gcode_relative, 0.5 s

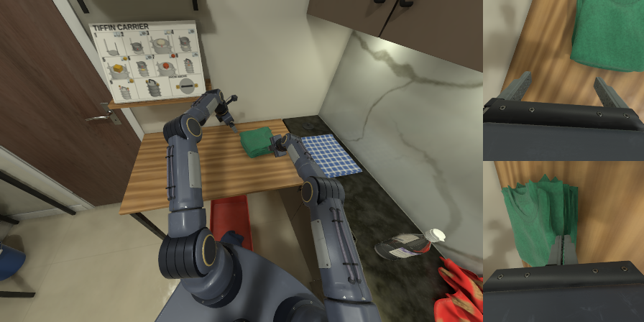R 715 216 60, 40 51 -76, -47 -59 -65, 3. L 697 467 154, 43 -9 -90, -53 -83 -17, 108. Base. Head 29 49. Camera 43 40 719, 58 32 -75, 48 -88 0

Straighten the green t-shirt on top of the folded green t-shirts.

T1 G91 G1 X-3.7 Y-4.2 Z1.0 A0.0 B0.0 C0.0 S5.4
